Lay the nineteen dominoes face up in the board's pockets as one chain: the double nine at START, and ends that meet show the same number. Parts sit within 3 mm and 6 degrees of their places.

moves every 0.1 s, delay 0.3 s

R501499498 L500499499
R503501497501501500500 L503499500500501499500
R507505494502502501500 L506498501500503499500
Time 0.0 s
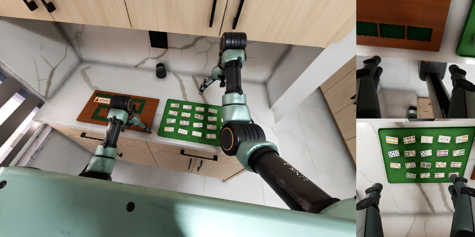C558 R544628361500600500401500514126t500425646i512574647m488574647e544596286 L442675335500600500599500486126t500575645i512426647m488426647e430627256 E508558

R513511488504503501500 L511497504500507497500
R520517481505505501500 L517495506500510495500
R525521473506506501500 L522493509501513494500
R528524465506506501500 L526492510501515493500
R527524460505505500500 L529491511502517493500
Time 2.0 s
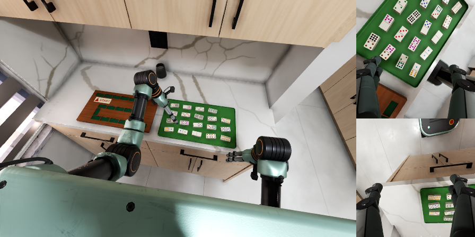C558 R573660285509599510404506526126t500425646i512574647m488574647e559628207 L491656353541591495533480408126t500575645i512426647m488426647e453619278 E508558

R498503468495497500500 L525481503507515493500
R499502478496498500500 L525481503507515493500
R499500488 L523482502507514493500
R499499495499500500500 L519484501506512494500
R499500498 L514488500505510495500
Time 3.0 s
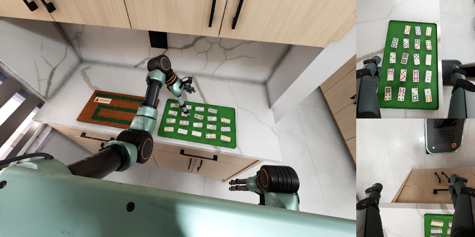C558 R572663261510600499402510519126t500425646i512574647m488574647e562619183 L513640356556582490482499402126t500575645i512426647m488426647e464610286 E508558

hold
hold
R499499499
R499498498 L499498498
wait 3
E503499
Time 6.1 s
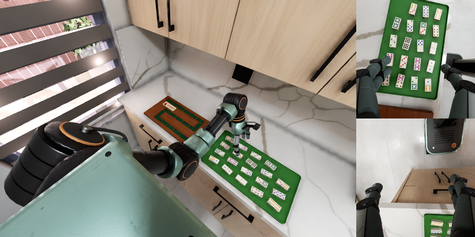C550 R579667215508600494427510568126t500425646i512574647m488574647e529622154 L574654334532591473444495418095t500558646i512446647m488446647e500614294 E540550

L481525517508492512500t500491500i500511500m500511500
L479527516508493512500t500491500i500505500m500505500
L481526514508494510500t500491500i500505500m500505500
L484525510507495508500t500491500
L489520505505497505500t500498499i500503499m500503499
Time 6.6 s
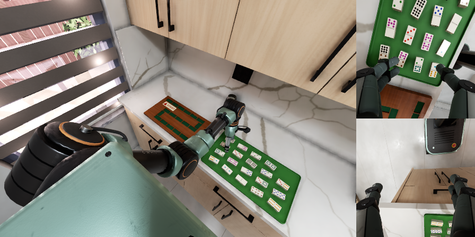C550 R579667215508600494427510568126t500425646i512574647m488574647e529622154 L564669344512599489459495409069t500548646i512462647m488462647e500613295 E540550

L494513502t500489498i500511498m500511498
L498506500501500501500t500497500i500502500m500502500
Lt500487498i500508499m500508499
Lt500501501i500495501m500495501
hold
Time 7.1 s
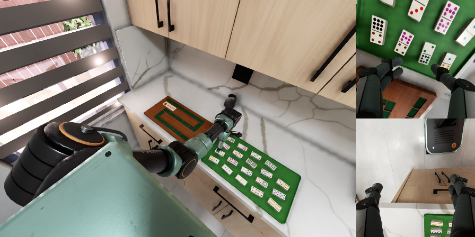C550 R579667214508600494427510568126t500425646i512574647m488574647e529622154 L557681350500600500466500406052t500537645i512469646m488469646e499614296 E540550

Lt500505501
B500501498
B500505489
B501511476
B502517461
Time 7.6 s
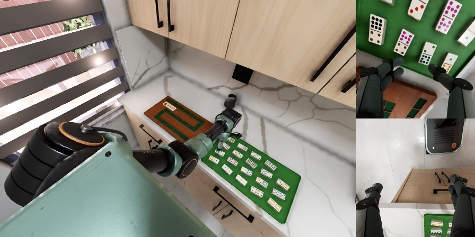C550 R579667214508600494427510568126t500425646i512574647m488574647e529622154 L557682350500600500466500406049t500533646i512468647m488468647e500613296 E540550

B502523449
B503527440
B503530433
B504531430
B504532428
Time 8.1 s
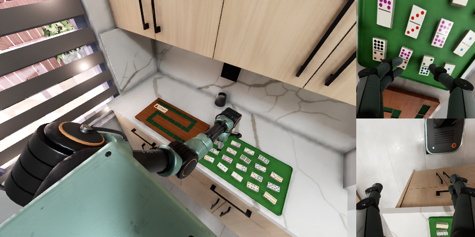C550 R579667215507600494427510568126t500425646i512574647m488574647e529622155 L557682350499600500466500406050t500534646i512467647m488467647e499613296 E540550

B504531429
B503528436
L499499499 B503525442
B502520454
B501514467
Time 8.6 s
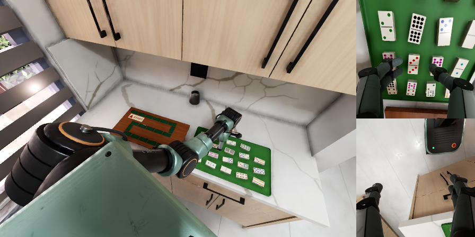C550 R579666215508600494427510568126t500425646i512574647m488574647e530622154 L558682350500600500466500406050t500534646i512467647m488467647e500613296 E540550

B501509480
hold
hold
hold
hold
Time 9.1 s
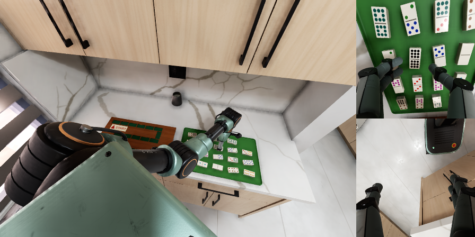C550 R579666214508599494427510568126t500425646i512574647m488574647e530622154 L558682349500600500466500406050t500534646i512467647m488467647e500613295 E540550

hold
hold
L499507501t500495500i500505500m500505500
L500514501500499500500
L499516500t500495500i500505500m500505500
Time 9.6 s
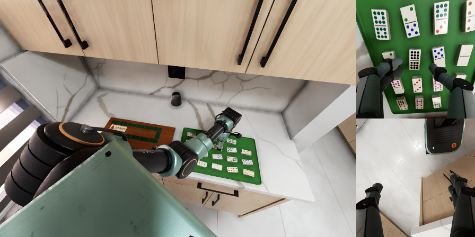C550 R579667215508600494427510568126t500425646i512574647m488574647e529622154 L557682350500600500466500406050t500534646i512467647m488467647e499614296 E540550

L499515500t500494500i500505500m500505500
L499511500t500494500i500505500m500505500
L499506500t500494500i500505500m500505500
Lt500494500i500505500m500505500
Lt500494500i500505500m500505500
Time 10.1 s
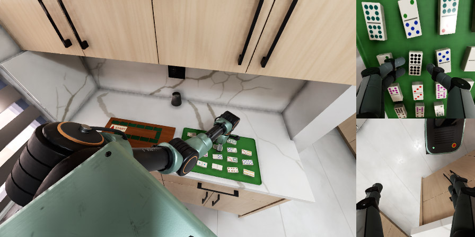C550 R579667215508600494427510568126t500425646i512574647m488574647e529622154 L557689350499600500467499406039t500529646i512473647m488473647e500612298 E540550

Lt500494500i500505500m500505500
L499498499t500497500i500505500m500505500
L499492499t500497499i500502499m500502499
L498484499t500493497i500504498m500504498
L494479500t500491497i500505498m500505498
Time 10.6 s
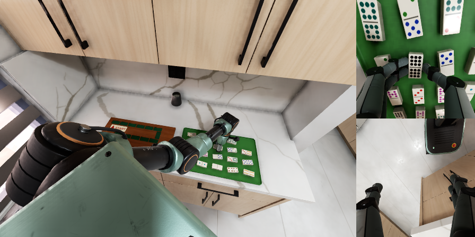C550 R579667214508600494427510568126t500425646i512574647m488574647e529622154 L558690350500600500467500406025t500521646i512479647m488479647e501611298 E540550

L489479502t500492497i500506498m500506498
L480484505500499500500t500492497i500507498m500507498
L473489508
L463494511500499500500
L455497514
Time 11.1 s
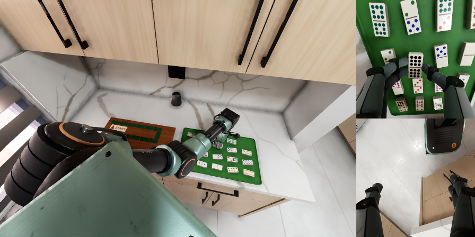C550 R579667215508600494427510568126t500425646i512574647m488574647e529622154 L555683350500600500467500406023t500519646i512479647m488479647e498614296 E540550

L450499515500499500500
L448499515
L449499514499499500500
L448499515499498500500
L449499515500498500500
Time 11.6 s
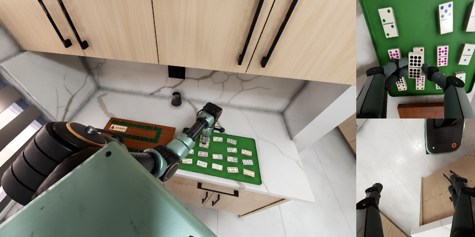C550 R579667215507600494427510568126t500425646i512574647m488574647e529622154 L534680357500600501469501405023t500519645i512479647m488479647e483622296 E540550

L449499515
L448499515500499501500
L448499515
L449499515500499500500
L449499515500498500500
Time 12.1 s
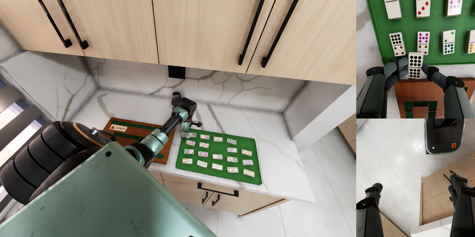C550 R579666215508600494427510568126t500425646i512574647m488574647e530622154 L507680366500600500471500404023t500519645i512480647m488479647e459625302 E540550

L450499515
L448499515500499500500
L448499515500499500500
L449498515500499500500
L449498514500498500500
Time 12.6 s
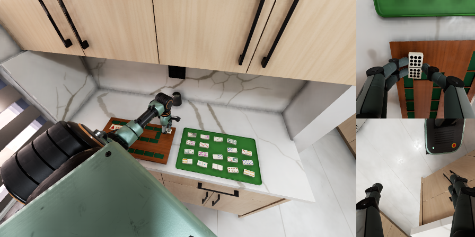C550 R579666215508600494427510568126t500425646i512574647m488574647e530622154 L479680374500600500473500404023t500519645i512479647m488479647e435618308 E540550

L449499514
L449499514501499500500
L450498514501499500500
L448498515
L450498515500499500500
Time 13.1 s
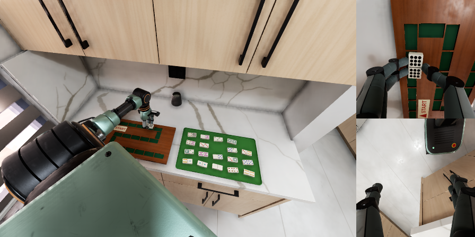C550 R579666215508600494427510568126t500425646i512574647m488574647e530622154 L450680383500600499476499403023t500519645i512480647m488479647e418606312 E540550

L457498512
L464499510501499501500
L476499507501499501500
L484498503
L492498501
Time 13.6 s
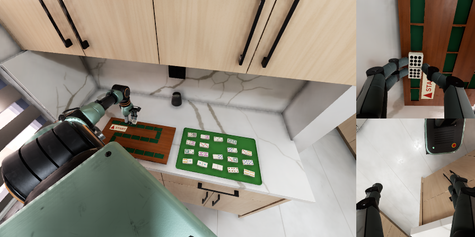C550 R580666215508600494427510568126t500425646i512574647m488574647e530622154 L423680392500600499478500403023t500519645i512480647m488479647e412597317 E540550

hold
hold
hold
hold
hold
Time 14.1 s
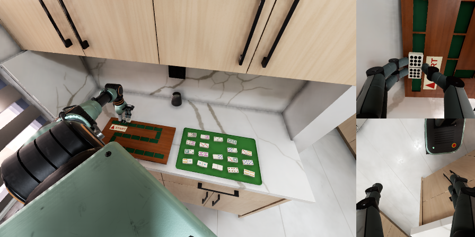C550 R580666215508599494427510568126t500425646i512574647m488574647e530622154 L415680394500600500478500402023t500519645i512480647m488479647e413596319 E540550

L502498497
hold
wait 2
B498504500
B492514501
B484527502
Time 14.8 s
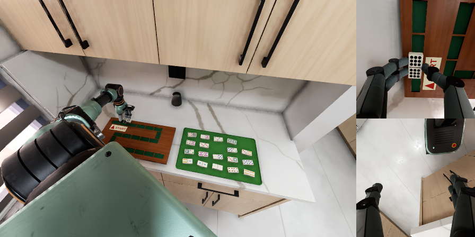C550 R580666215508600494427510568126t500425646i512574647m488574647e530622154 L415680394499600500478500402023t500519645i512480647m488479647e413596318 E540550

B479534502
B480533502
B486524502
hold
hold
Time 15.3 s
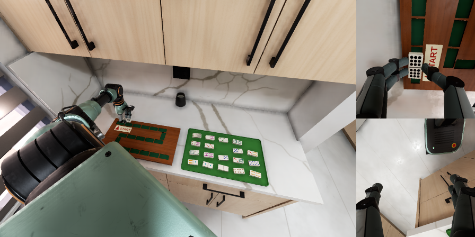C550 R578667214507600494427509568126t500425646i512574647m488574647e528622154 L414679394499600500478500402023t500519645i512480647m488479647e410595318 E540550

hold
hold
hold
hold
hold
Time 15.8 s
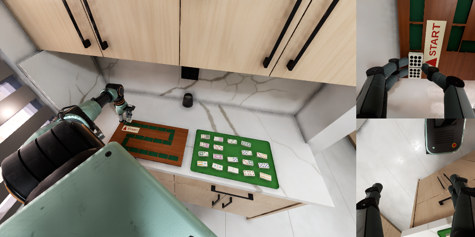C550 R580667214508600494427510568126t500425646i512574647m488574647e532622153 L416679393499600500478500402023t500519645i512480647m488479647e412595318 E540550

hold
L504497499500500500500
hold
R502500498 L501500498
R499499499 L494507500
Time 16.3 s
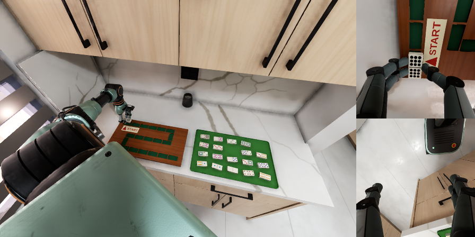C550 R580666214508599494427510568126t500425646i512574647m488574647e532622154 L416680394500600500478500402023t500519645i512480647m488479647e415596318 E540550

L491513502500499500500
L494514502
L498510500
L501504498
L501499498
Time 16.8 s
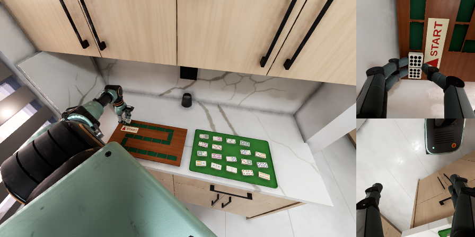C550 R579666215508600494427510568126t500425646i512574647m488574647e530623155 L414683395500600500479500402023t500519645i512480647m488479647e416597320 E540550

hold
hold
hold
hold
L500499499
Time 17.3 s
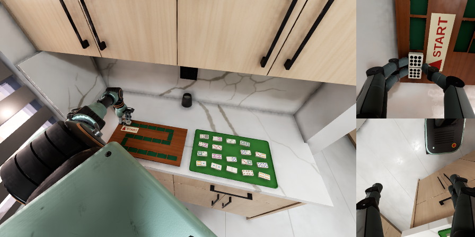C550 R579666215508600494427510568126t500425646i512574647m488574647e530622154 L413686395500600500479500402023t500519645i512480647m488479647e419598321 E540550

L500498499
hold
hold
hold
L500501498
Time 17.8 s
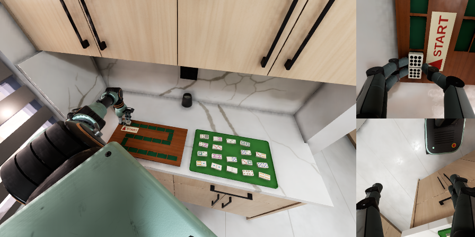C550 R579666215508599494427510568126t500425646i512574647m488574647e530622154 L413686395500600500479500402023t500519645i512480647m488479647e419598321 E540550

L500502498
L500503498
L500502498
hold
hold
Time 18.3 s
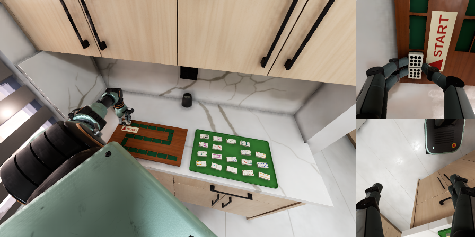C550 R579666215508599494427510568126t500425646i512574647m488574647e530623154 L413687395500600500479500402023t500519645i512480647m488479647e420598321 E540550

hold
L500498498
L501497498
L501497498500499500500
hold
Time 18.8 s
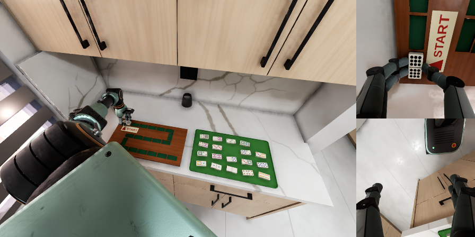C550 R579666215508600494427510568126t500425646i512574647m488574647e530623155 L413687395500600500479500402023t500519645i512480646m488480646e420599321 E540550

L501499498
L501501498
hold
L500501499
hold
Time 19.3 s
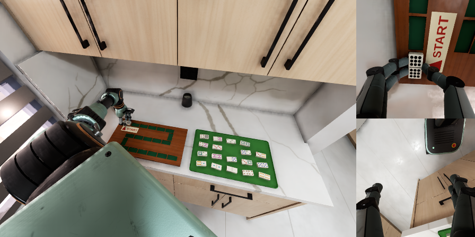C550 R579666215508599494427510568126t500425646i512574647m488574647e530623154 L413687394500600500480500402023t500519645i512480646m488480646e420599321 E540550

hold
L500500499t500494499i500505499m500505499
Lt500498500i500502500m500502500
Lt500501500i500499500m500499500
L499499499t500502500i500498500m500498500
L499492499t500504500i500496500m500496500
L500485498t500504500i500496500m500495500
L505484497500503500500t500509500i500493500m500493500
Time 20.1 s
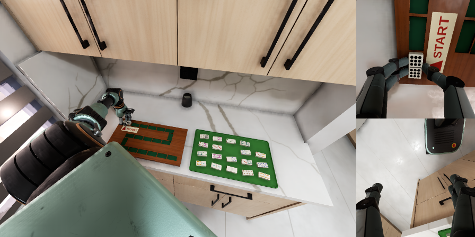C550 R579666215508600494427510568126t500425646i512574647m488574647e530623155 L413687395500600500480500402024t500520646i512479647m488479647e420599321 E540550

L510486496500507500500
L518490495500512500500
L526494494501517500500
L536497492500524500500
L542498490500529500500
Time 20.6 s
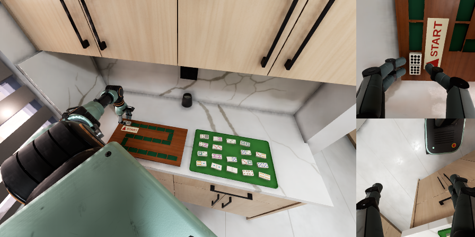C550 R579666215508599494427510568126t500425646i512574647m488574647e530623154 L415682394499600500475500403040t500529646i512472647m488472647e415597319 E540550

L547498490500532500500
L549499489500534500500
L550498489500534500500
L551499489500535500500
L549499489500534500500
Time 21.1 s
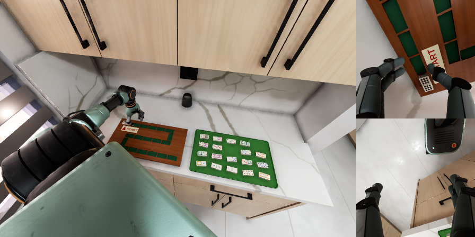C550 R579666215508599494427510568126t500425646i512574647m488574647e530623154 L435680390499600501433500425043t500531646i512471647m488471647e416601315 E540550

L550499489499534499500
L550499489499534500500
L549498489500533500500
L550498489500534500500
L550499489500534500500
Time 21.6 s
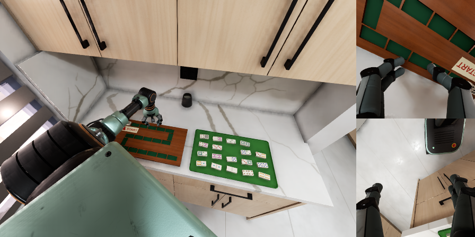C550 R579666215508599494427510568126t500425646i512574647m488574647e530623155 L462680385500600500402500482043t500531646i512471647m488471647e428611313 E540550

L550499489500535500500
L549499489501534500500
L548499489500534500500
L550499489500535500500
L550499490500534500500
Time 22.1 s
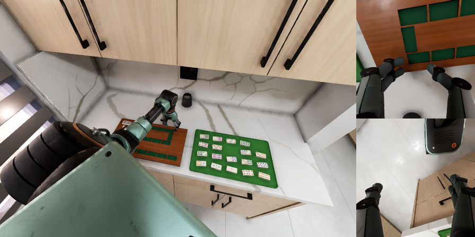C550 R579666215508599494427510568126t500425646i512574647m488574647e530623155 L490680379500600500411500546043t500531646i512471647m488471647e449619311 E540550

L549499489500534500500
L550501489500535500500
L548504490501534500500
L542506490501530500500
L534507492500524500500
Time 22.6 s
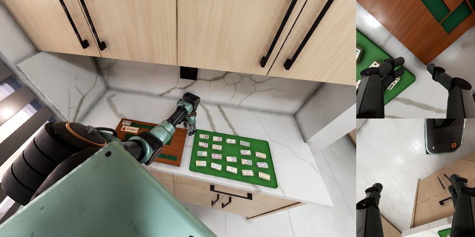C550 R579666215508600494427510568126t500425646i512574647m488574647e529622154 L517680374500600500457500590043t500531646i512471647m488471647e472619309 E540550

L525507494500517499500
L515506496500511499500
L506503498
hold
hold
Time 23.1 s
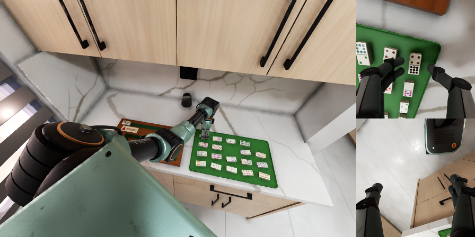C550 R579666215508600494427510568126t500425646i512574647m488574647e529622154 L538684370500600500506500600043t500531646i512471647m488471647e489612309 E540550

hold
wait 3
L498500500
hold
hold
hold
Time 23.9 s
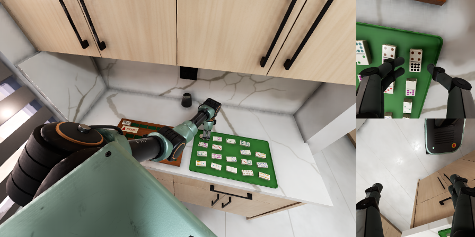C550 R579666215508600494427510568126t500425646i512574647m488574647e529622154 L540685369500600500510500599043t500531646i512471647m488471647e490611309 E540550

L498505499500501500500t500494500i500505500m500505500
L498512499
L498511499i500505500m500505500
L499507499t500494500i500505500m500505500
L499502499t500494500i500505500m500505500
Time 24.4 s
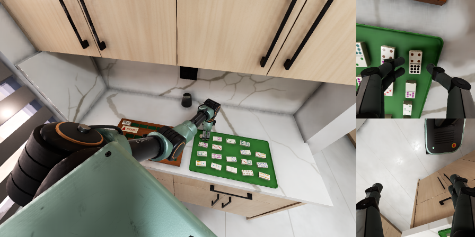C550 R579666215508600494427510568126t500425646i512574647m488574647e529622154 L539687370500600500511500599039t500528646i512473647m488472647e490611309 E540550

Lt500494500i500505500m500505500
Lt500494500i500505500m500505500
L499498499t500499500i500501500m500501500
L499492499t500496498i500503499m500503499
L498484499t500492497i500505498m500505498
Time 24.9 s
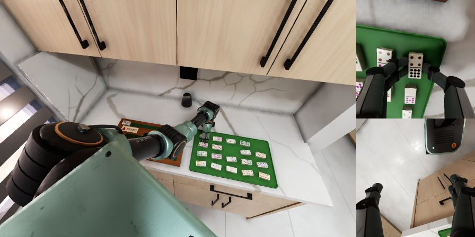C550 R579666214508600494427510568126t500425646i512574647m488574647e529622154 L539690370500600500511500599025t500521646i512479647m488479647e491610310 E540550

L495480500501497500500t500491497i500506498m500506498
L490480501500493500500t500491497i500507498m500507498
L482485502500487500500
L475490504500480500500
L465495505500474500500
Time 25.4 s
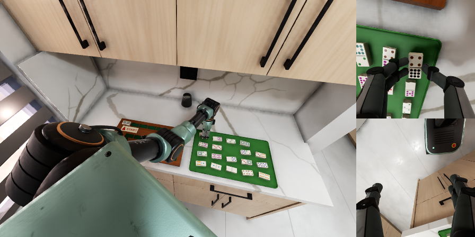C550 R579666214508600494427510568126t500425646i512574647m488574647e529622154 L538684370500600501508499600023t500520646i512480647m488480647e489613308 E540550

L459497507500469500500
L453498509500465500500
L453499509499464499500
L451499508500463499500
L452499508500463500500
